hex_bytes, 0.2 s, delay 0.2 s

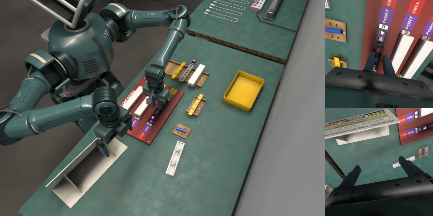R -156 688 394, 0 100 0, 56 0 83, 110. L -35 851 667, -1 100 1, -87 -1 49, 23. Base. Camera 1682, -1 79 61, 100 1 0

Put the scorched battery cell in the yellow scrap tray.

800800800800800800000805800805800800800CA3800800800
